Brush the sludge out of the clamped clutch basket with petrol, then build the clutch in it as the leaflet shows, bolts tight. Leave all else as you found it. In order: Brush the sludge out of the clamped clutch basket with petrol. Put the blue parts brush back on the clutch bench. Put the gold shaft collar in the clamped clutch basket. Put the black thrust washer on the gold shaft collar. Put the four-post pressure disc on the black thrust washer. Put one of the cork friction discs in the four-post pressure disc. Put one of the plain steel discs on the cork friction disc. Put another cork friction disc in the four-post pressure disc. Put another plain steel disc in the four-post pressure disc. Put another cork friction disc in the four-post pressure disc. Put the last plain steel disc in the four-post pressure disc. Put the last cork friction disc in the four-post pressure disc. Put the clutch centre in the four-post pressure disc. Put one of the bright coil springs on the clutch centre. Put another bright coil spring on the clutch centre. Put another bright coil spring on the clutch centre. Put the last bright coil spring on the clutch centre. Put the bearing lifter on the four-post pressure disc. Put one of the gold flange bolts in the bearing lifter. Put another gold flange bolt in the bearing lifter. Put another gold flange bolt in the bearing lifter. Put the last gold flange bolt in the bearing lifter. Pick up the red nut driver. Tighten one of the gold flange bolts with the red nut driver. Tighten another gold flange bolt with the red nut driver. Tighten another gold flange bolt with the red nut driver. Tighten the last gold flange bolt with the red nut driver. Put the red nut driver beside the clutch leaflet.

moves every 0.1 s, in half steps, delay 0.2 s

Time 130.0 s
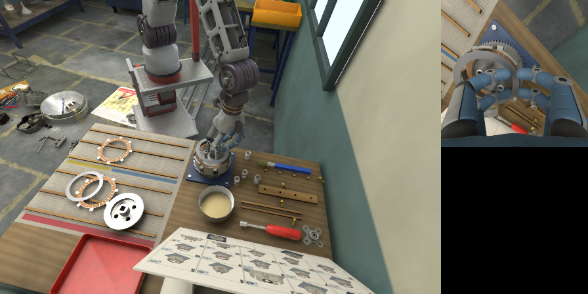C551 R507639363491599493583511555006t519488630i518510631m482512630r482487631e474514425

R499500498t500503499i500495497m500495498r500507497
Rt500500499i500499500m500499500r500501500
Rt500499500i500501500m500501500r500499500
hold
Rt500498500i500502500m500502500r500498500
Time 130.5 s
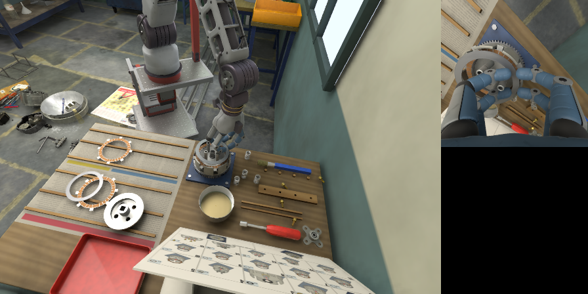C551 R507639363491599493583511555007t519488630i518510631m482512631r482487632e474514425

Ri500502500m500502500r500498500
Rt500497500i500503500m500503500r500496500
Rt500497500
Rt500497500r500496500
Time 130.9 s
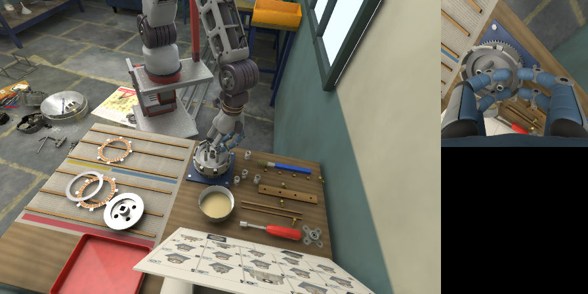C551 R507639363491599493583511555009t519486630i518512631m482513631r482486631e474514425

hold
hold
hold
R499498498t500499501
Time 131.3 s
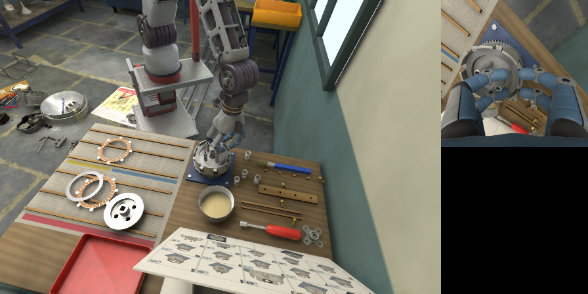C551 R507639363491599493583511555014t519484630i518514631m482516631r482482631e474514425

R499496498
R500492500
R500488500
R500486500r500500501
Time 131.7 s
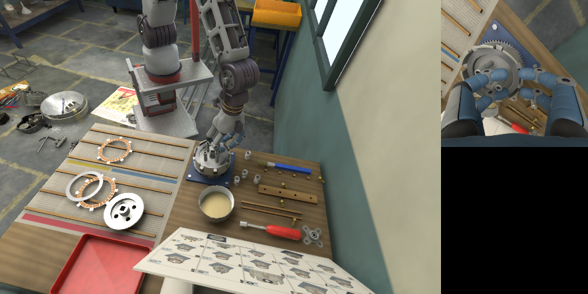C551 R507639363491599493583511555015t519483630i518514631m482516631r482482631e474514425

R500490500t500501500i500502500r500502500
R500494500
Rr500502499
hold
